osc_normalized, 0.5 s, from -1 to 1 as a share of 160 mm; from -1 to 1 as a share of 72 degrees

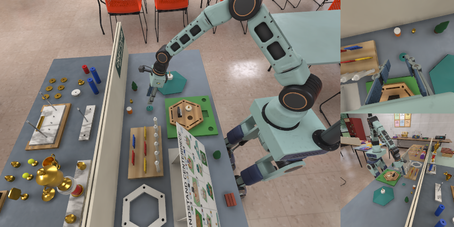R 575 -291 904, 34 1 -94, 2 -100 -1, 47. Base. Camera 539 366 1659, -6 -57 -82, -99 14 -2

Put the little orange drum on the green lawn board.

[0.716, -0.106, -0.274, 0.002, 0.004, -0.168, 0.31, 0.000, 0.000, 0.000]
